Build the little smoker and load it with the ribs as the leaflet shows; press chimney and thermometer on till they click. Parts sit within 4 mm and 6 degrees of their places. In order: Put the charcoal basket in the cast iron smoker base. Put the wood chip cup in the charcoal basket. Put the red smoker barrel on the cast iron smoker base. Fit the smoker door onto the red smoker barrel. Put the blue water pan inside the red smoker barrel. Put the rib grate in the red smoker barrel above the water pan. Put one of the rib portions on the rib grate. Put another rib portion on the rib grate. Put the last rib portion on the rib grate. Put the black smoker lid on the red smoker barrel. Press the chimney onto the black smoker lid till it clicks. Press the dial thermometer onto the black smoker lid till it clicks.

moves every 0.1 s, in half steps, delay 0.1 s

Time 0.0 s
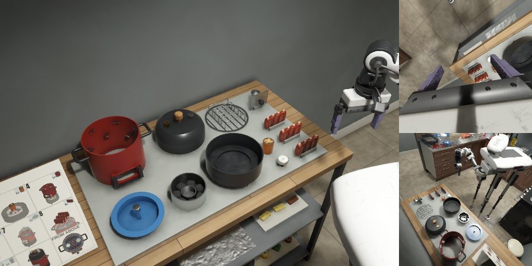C542 R603664431500600500401500485110e675640386

hold
R500494500
R500482500e500482500
R500464500e500464500
R500450500e500452500
R500446500e497452500
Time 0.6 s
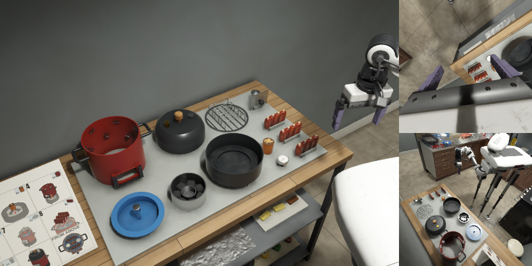C542 R603657431500600500401500485110e674634386

R500452500e499456502
R500456500e500456500
R500460500e500456500
R500468500e503460500
R500484500e503476500
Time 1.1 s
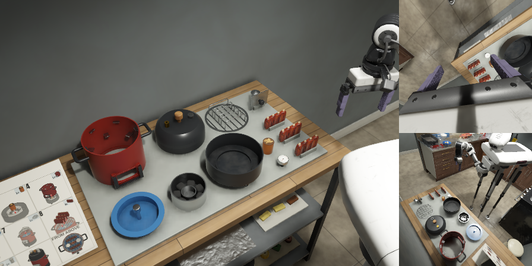C542 R603646431500600500401500485110e674622386

hold
hold
hold
hold
hold
Re502514514
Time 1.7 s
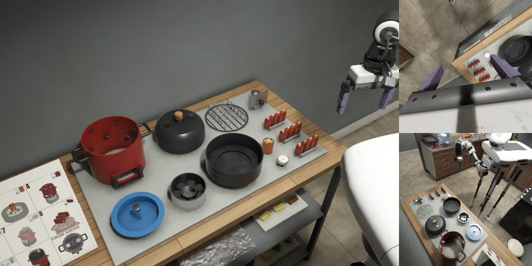C542 R603646431500600500401500485110e675621386

Re501526524
hold
hold
hold
hold
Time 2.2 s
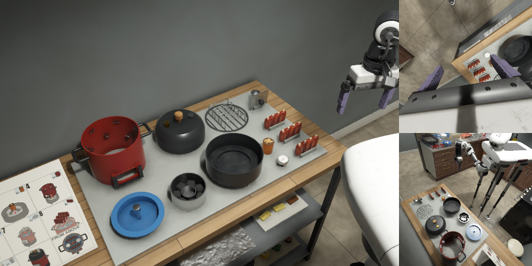C542 R603646431500600500401500485110e675625389

hold
B502501501
B511503505
B525507511
B540511518
B552515523
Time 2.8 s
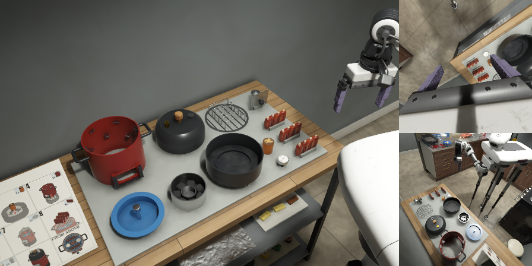C542 R598645436499600501401499483110e669625398

B559517526
B561517527
B559517527
B552515524
B541512519
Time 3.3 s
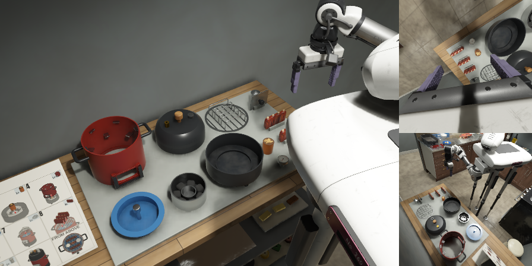C542 R572646463500600500403500474110e645625431

B526507512
B511503505
hold
hold
hold
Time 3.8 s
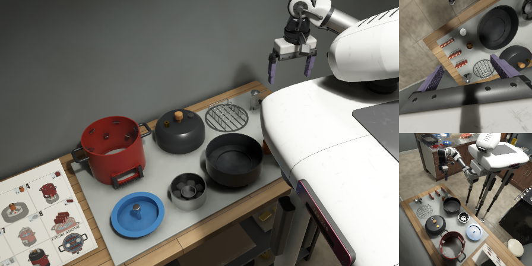C542 R563646470500600500404500472110e640625438

hold
hold
hold
R482510490
R461522479500498500500
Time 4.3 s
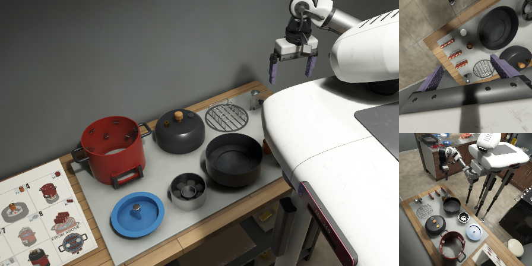C542 R563646470500600500404500472110e639625438

R437536466500496500500
R423544457500494500485e468484527
R414550449500494500500e459478533
R411552449500494500468e451480541
R411552449499494501500e440504565
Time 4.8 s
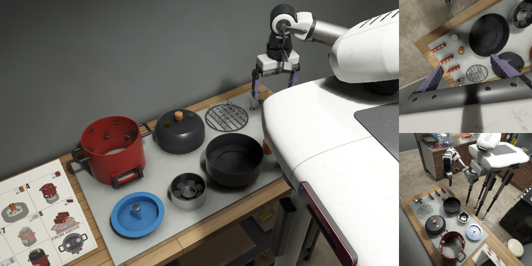C542 R546656460500600500405500468110e630620446

R411554449499492501460e428512573
R410554451500492500466e418524582
R410552451501492501462e409518572
R411552449501492501500e399528573
R412554451499492501475e393524562
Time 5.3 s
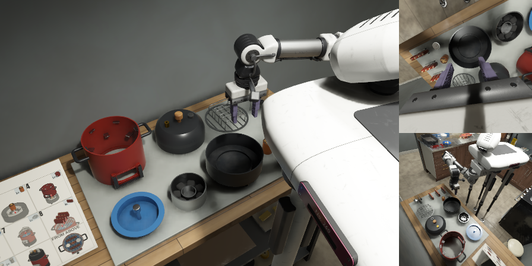C542 R525668448500600500407500463051e614624462

R412554451499492501500e384536560
R411554452499492501500e381528546
R412554451501492501500e384516532
R414556452501492501500e386502516
R414556452501492501500
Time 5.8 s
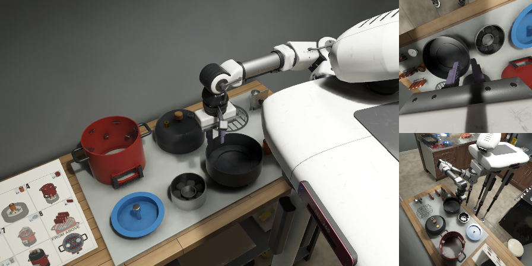C542 R501684434500600500410500456026e579630475

R412558453499492501500
R414560455499492501500
R415562456499494501500
R421566459501494501500
R429568462501494501500
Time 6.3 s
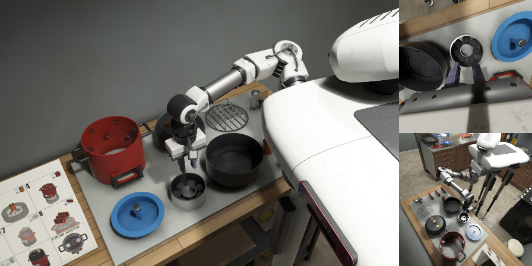C542 R479699422501600500413500450026e551634474

R447562473
R469550485
R487528495
hold
R499500501
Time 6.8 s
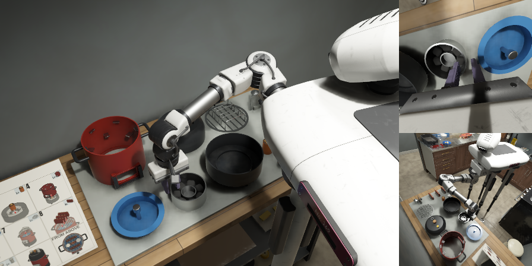C542 R470711417500600500414500448026e540639473

hold
hold
R500510503500498500500
R500522506
R498528507499500501500
R498528507
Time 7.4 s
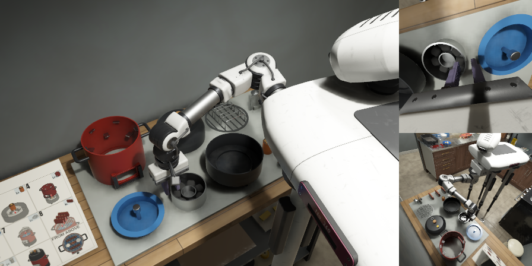C542 R470714418500600500415500448026e541641473

R500530506
R501532504
R500536503
R499536501
R500526500
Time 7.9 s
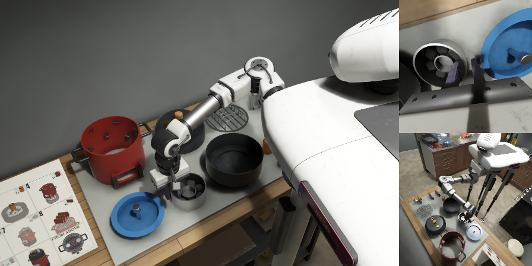C542 R470722419500600500415499448026e540644474

R500510500500498500500
hold
R500500500500500500474
hold
hold
hold
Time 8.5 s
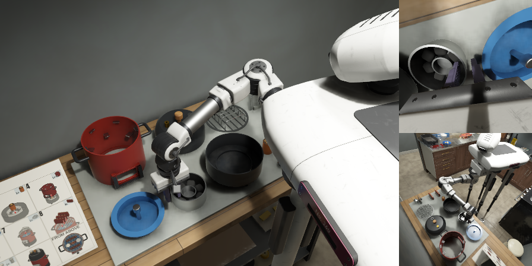C542 R470724419500600500415499447024e540646474

hold
hold
R500500500
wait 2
R500476500
R500450500
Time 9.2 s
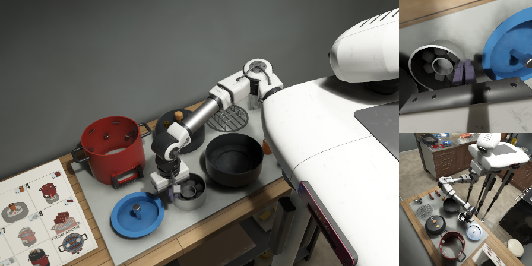C542 R470724419500600500415500448004e540646474

R500416503
R501396507
R507386516
R519390526
R541408541
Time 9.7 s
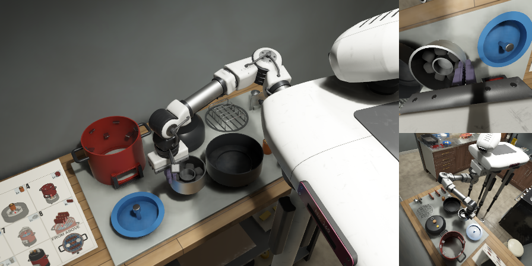C542 R471699422499600499415499447004e547634473

R562430554
R583456562
R593476564
R597498562499502499500
R599516561
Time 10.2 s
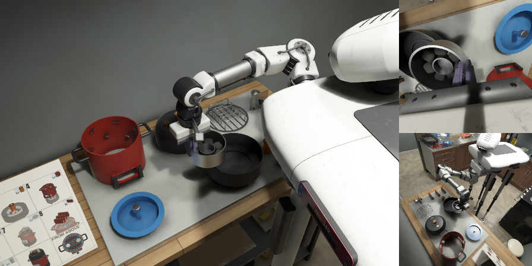C542 R489688435499600499415498447004e568631476

R593540555
R582558546501500499500
R558578533
R538586520
R517576509
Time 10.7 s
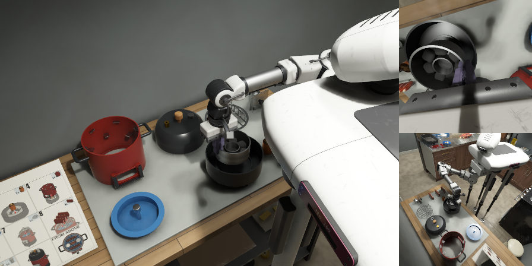C542 R509705447498600499415498448004e596643476

R506558503
R501530499
R501510499
hold
hold
R499500501503500497500
